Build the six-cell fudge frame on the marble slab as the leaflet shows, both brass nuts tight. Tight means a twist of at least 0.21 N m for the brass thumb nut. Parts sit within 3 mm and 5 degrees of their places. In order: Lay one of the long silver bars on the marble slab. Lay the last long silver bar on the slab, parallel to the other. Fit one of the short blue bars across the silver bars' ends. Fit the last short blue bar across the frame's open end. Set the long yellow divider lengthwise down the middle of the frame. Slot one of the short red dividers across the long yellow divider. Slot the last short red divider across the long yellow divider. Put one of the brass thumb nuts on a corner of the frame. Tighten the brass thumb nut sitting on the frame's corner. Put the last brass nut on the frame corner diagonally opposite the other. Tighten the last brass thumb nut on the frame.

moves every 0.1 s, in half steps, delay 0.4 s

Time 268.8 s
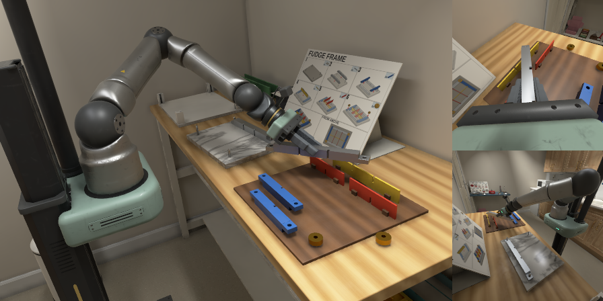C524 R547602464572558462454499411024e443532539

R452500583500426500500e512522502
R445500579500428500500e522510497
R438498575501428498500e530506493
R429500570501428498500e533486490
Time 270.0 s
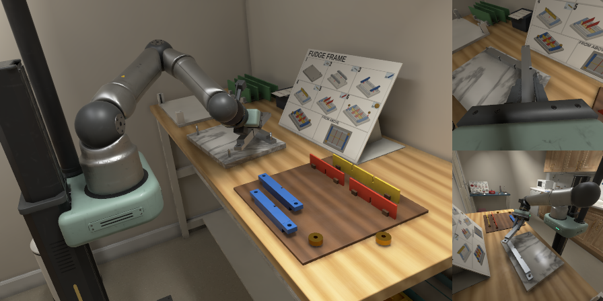C524 R508601517532556576593496464024e440542543

R419506535503444499500e492444474
R437510526502456501500e499456477
R456512519502470501500e502466480
R475512511503482499500e509478484
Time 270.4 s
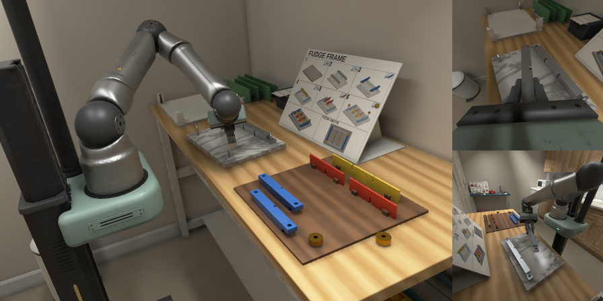C524 R485602529489555583599496516024e439526538

R490512505501492498500e512488489
R497510501500498500500e514490490
R500506500e514488488
Re509492490
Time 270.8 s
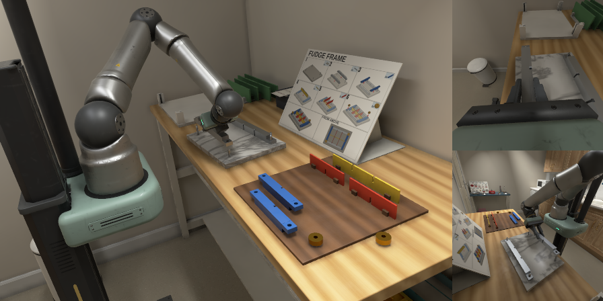C524 R472605534465555576590495544024e437517534

hold
hold
hold
R500498500498500499500e500490494
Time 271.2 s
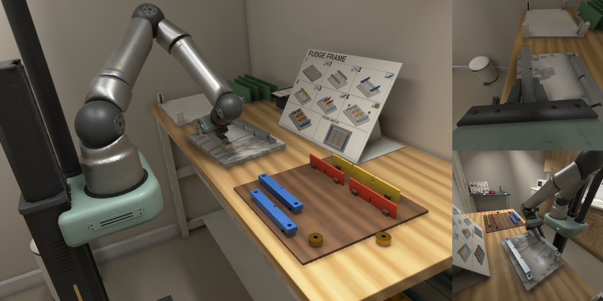C524 R472607534464555576589495546024e440514531

R501496498496500499500e498480487
R501498496e505480485
R501502498e508486488
R500506500e508496494
R500510500
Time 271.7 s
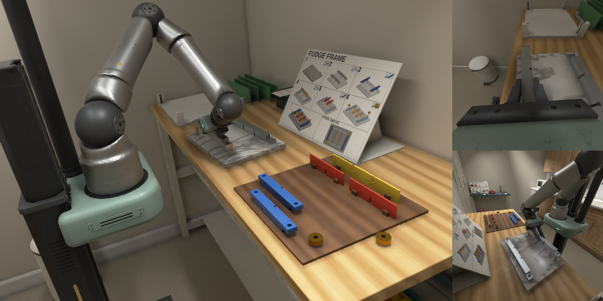C524 R472607535464555575589495546024e440513531

R500510500
R501508498
R499508497
R498510499
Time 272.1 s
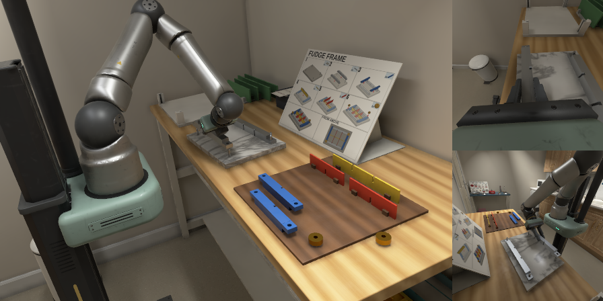C524 R472608534464556574589495546024e441511528

R500510500
R500510500500500500500
R501510498497500501500
R500510500495500503500
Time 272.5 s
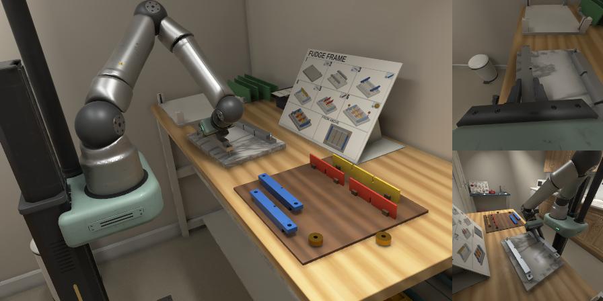C524 R472610534464556575589495546024e443512529

R498510499495500503500
R498510499495500503500
R498510499495500503500
R498508499
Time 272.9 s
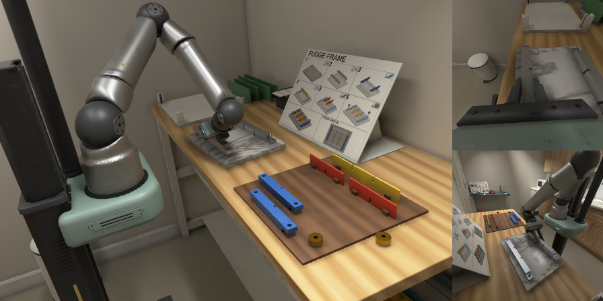C524 R472613534464557574589496546024e444515530

R498506499
R498504499499500502500
R498502499
hold
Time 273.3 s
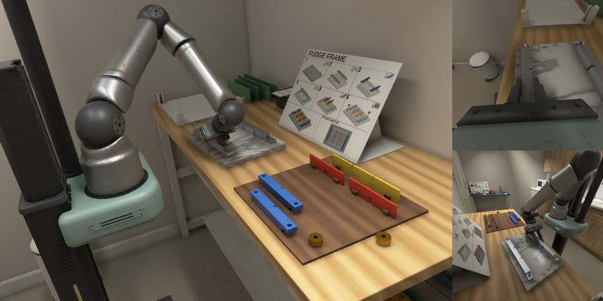C524 R472615534463559572589499546024e444516531

hold
hold
R499500497500500500500
R499502497501500503500
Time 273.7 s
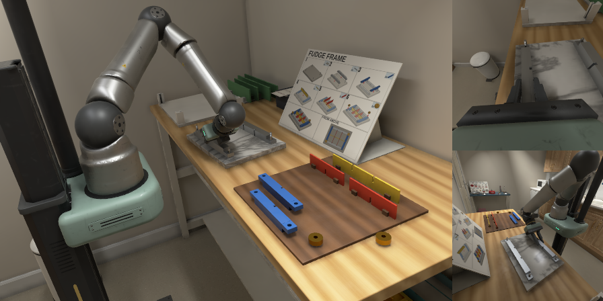C524 R472616534463559572589500546024e444516531

R499504497
R499504497502500501500
hold
hold
R500498500500500500500
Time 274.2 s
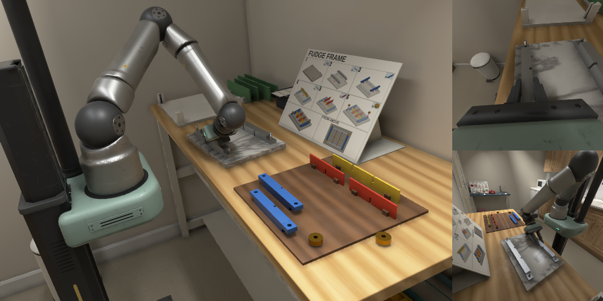C524 R472617534462558572589500546024e445517531

hold
hold
hold
R500500500500500500512
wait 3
R500498500
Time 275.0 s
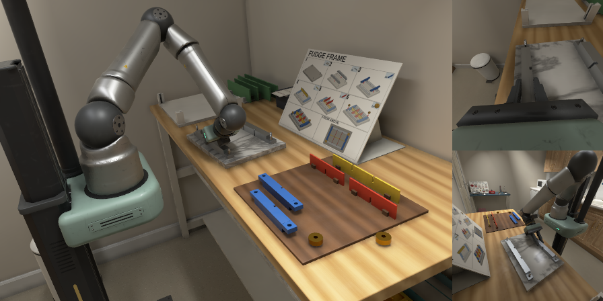C524 R472617534462557573589500546024e446517531

R499482497
R500464494498500499500
R512454476e492466480
R525452456500502500506e516468471
R539462431e550464449
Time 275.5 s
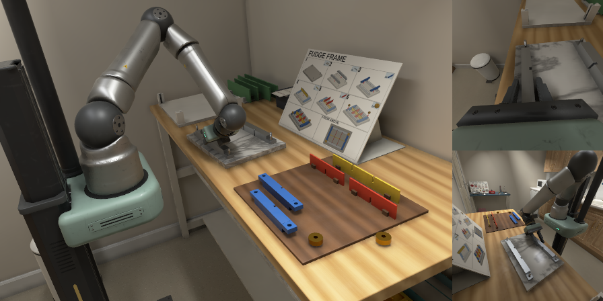C524 R472616534462557573589500546036e446517531

R547474412500502500500e572472441
R554484406500502500500e582480434
R553490408500502500500e580494440
R554494406500504500500e577500437
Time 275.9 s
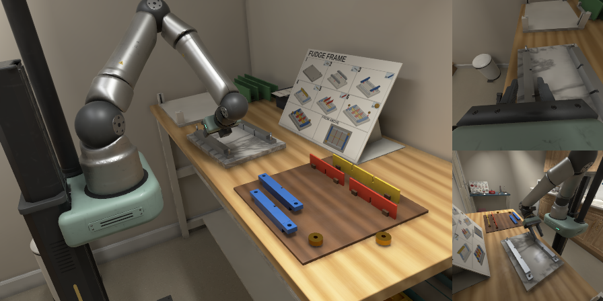C524 R475606527463558573589500545042e445510526

R552496405e573500429
R552496403500502500500e568506432
R554498406500502500500e565504424
R554498406500504500500e559506422
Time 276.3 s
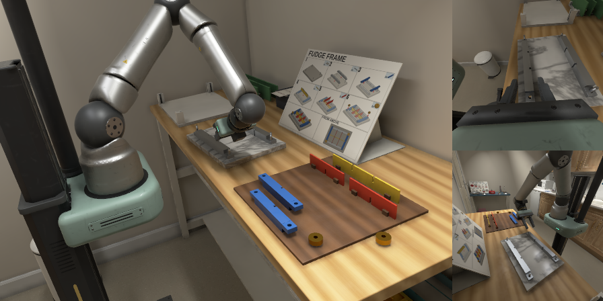C524 R486603506465558574590500543042e462506512

R554498406e552504416
R554500406500502500500e548510417
R554500406500504500500e543512413
R552506405e542520417
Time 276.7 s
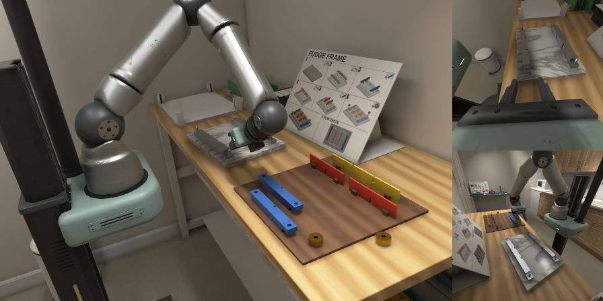C524 R498602484466557575591500541042e477506495

R550514409498502499500e537522413
R544524424500504500500e534530427
R534532442e531538449
R518536470e524534476
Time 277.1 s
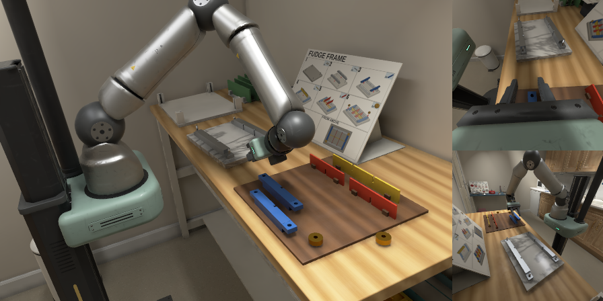C524 R509602462468557576592500539042e488508476

R504536493
R499526504
R501516504
hold
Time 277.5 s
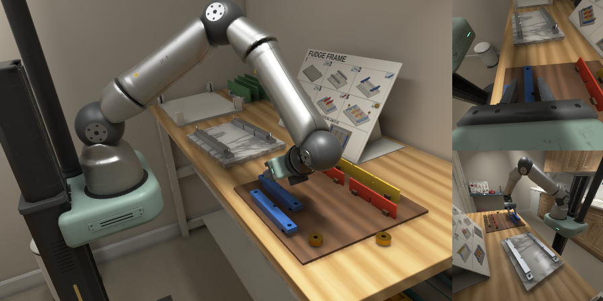C524 R517609446469557576593500537042e497517459

hold
hold
R496512507
R494526513498500499500
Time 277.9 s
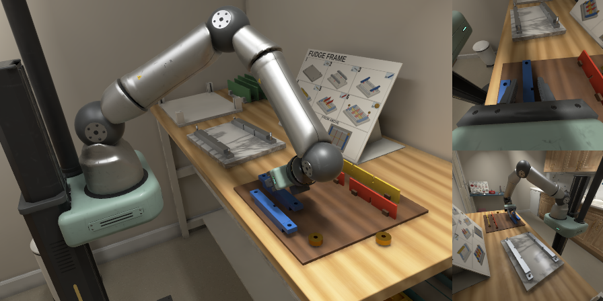C524 R517613447469557576593500537042e498520459

R493528515
R494522511
R496516507
R498510506
hold
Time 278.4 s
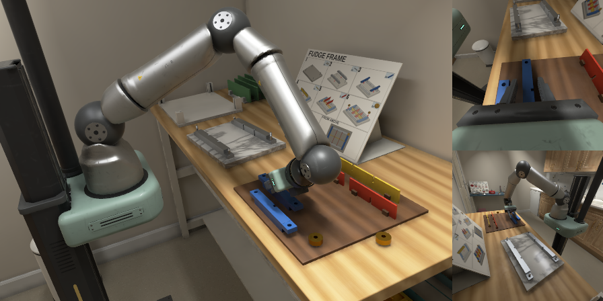C524 R517616448470558576593500537042e498521460

R499500502500500500460
R500500500500500500460
R500500500500500500472
hold
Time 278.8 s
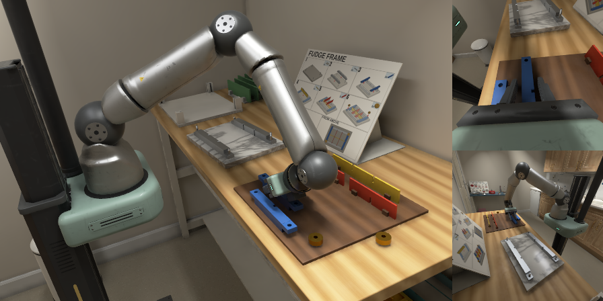C524 R516620450470558576593500537042e499522461

R500498500
R500480500
R499458502
R498438518500506500500e470454520
R499428542500512500500
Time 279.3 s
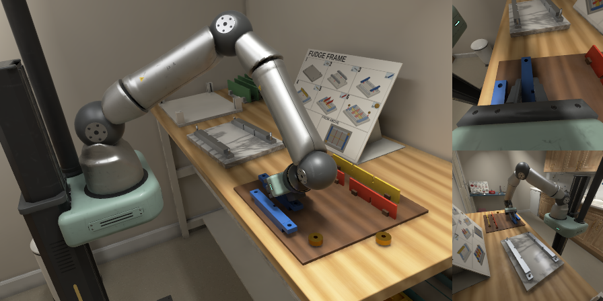C524 R516620451470558576593500537024e499522461

R497440575500520500500
R495460599501530498500
R495476614501534498500e438442556
R494484616500534500500e437450557
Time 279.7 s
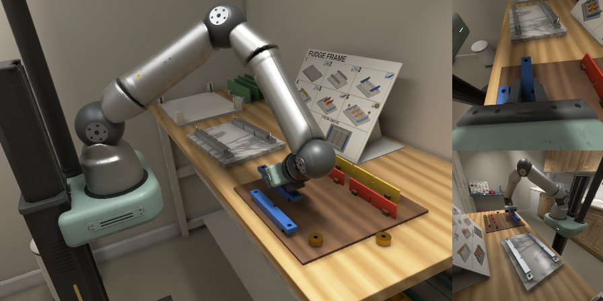C524 R516612452471558576594500535024e495516463

R492492615500534500500e435454552
R488496614499534497500e430456547
R484498613499536497500e426458541
R481498611498536499500e423460536
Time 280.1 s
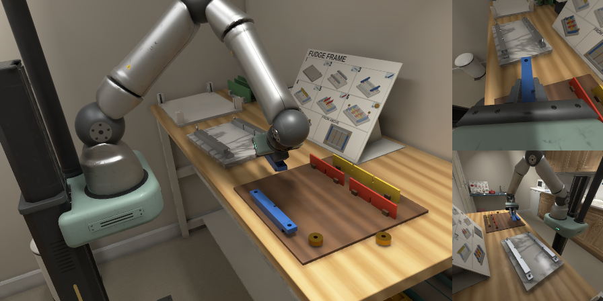C524 R515602473488558580599499515024e483502474

R477498610498536499500e422464534
R473498609499536497500e420470533
R470498606499538497500
R464498604498538499500
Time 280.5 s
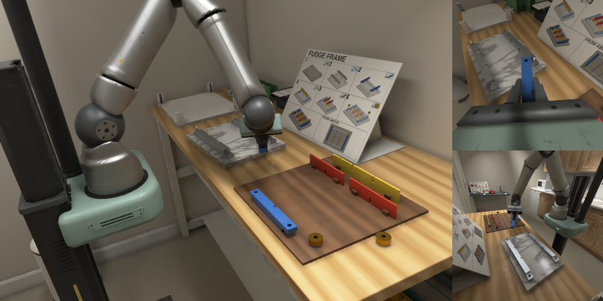C524 R514601499510559580599498488024e468492485

R459500600498538499500
R457500593499536497500
R465498569501526498500
R478498541500514500500e456504526
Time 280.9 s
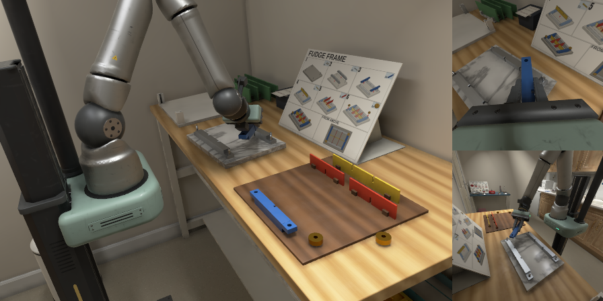C524 R509601523533559573592497461024e450485493

R487502527500510500500e454510531
R486502525500510500500e428522552
R486500525498510499500e406534564
R485498527499510497500e401540560
